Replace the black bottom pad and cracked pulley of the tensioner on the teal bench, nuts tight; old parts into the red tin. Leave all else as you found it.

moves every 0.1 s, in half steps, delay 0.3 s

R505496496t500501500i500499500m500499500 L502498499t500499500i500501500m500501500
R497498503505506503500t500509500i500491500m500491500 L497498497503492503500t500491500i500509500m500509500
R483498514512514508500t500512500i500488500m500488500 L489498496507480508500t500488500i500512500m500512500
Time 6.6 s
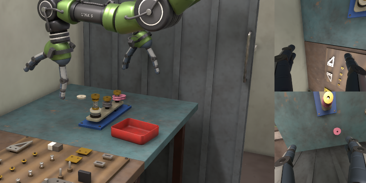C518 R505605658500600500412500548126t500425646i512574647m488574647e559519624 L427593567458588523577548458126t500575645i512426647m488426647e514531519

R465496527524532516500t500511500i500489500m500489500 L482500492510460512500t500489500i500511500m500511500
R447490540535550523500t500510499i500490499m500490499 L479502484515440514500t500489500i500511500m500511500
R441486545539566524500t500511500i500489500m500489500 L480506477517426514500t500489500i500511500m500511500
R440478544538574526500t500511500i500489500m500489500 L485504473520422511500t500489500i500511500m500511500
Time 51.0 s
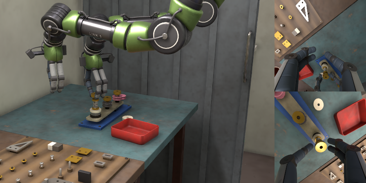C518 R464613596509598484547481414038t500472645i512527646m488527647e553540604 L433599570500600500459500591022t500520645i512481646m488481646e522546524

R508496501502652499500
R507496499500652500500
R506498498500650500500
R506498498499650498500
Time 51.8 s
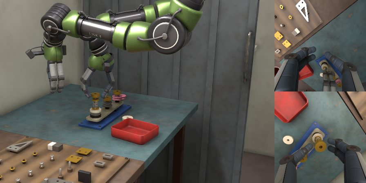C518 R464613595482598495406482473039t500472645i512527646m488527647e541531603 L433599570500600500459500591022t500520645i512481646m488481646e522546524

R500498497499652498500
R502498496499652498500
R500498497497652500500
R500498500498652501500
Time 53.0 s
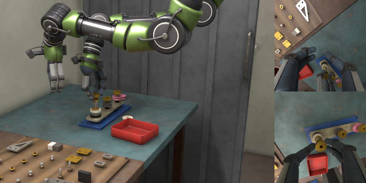C518 R464612595509598515552483584023t500479646i512519647m488520647e553540608 L433599570500600500459500591022t500520645i512481646m488481646e522546524

Rt500527485i500478490m500476489
Rt500526486m500475489
R504496502
hold
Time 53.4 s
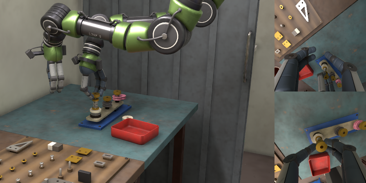C518 R463613595510598514555483582019t500483643i512518646m488519646e553541608 L433599570500600500459500591022t500520645i512481646m488481646e522546524

R504494502
Rt500530483i500474488m500472487
Rt500528485i500476489m500474488
Rt500532481i500473486m500470485
Rt500536477i500470484m500467483
Rt500537475i500468483m500466481
hold
R504494502500474500500
R507492502500426500500
R508492501500382500500
R510492502500358500500
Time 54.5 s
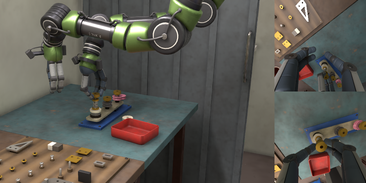C518 R463613595510599514554483582019t500483643i512518645m488518646e553541608 L433599570500600500459500591022t500520645i512481646m488481646e522546524

R510492502500348500500
R510492505500346500500
R508492506500346500500
R508490506499348498500
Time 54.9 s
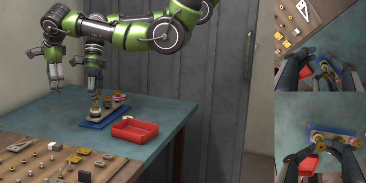C518 R464613595501598518504482598019t500482643i512518645m488518646e550538608 L433599570500600500459500591022t500520645i512481646m488481646e522546524

R507490508500348497500
R505490509502348499500
R503490510502348499500
R502490509502348499500
